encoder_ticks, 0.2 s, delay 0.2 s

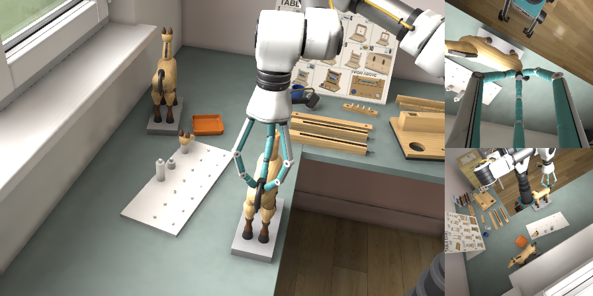R joints 114 29 -90 128 107 -81 10, 438 36 940, -2 12 -99, 3 99 12, 16, tips 0 -13 199, 13 7 199, -13 7 199. Torso joints 247. Base. Camera 366 727 1535, 17 -78 -60, -97 -25 5
3350,2380,1028,3503,3266,1127,2164,16,0,-13,199,13,7,199,-13,7,199,247,0,0,2048

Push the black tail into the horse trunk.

3380,2325,1019,3477,3281,1076,2189,16,0,-14,199,13,8,199,-12,7,199,247,0,0,2048
